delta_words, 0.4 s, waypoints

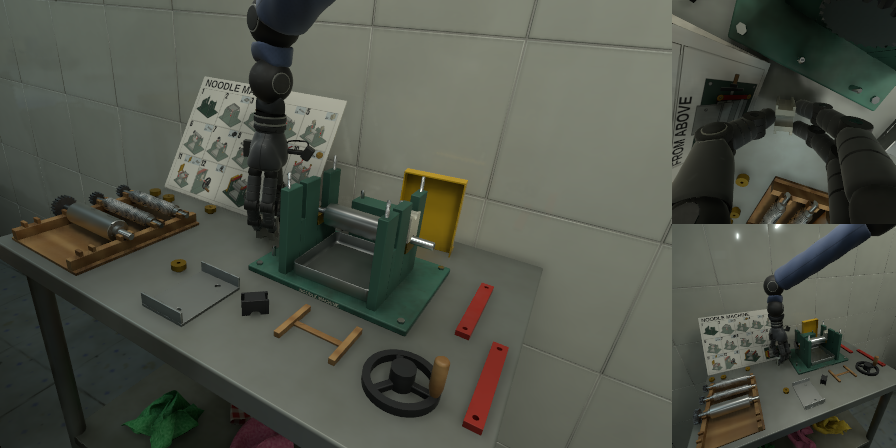R -108 348 767, 0 100 0, -16 0 -99, 21, tips 0 -22 177, 15 22 179, -15 21 179. Camera 1193, 4 42 91, 100 -8 0

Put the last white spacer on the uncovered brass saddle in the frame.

R away 1 close 17t500518492i500486495m500486493
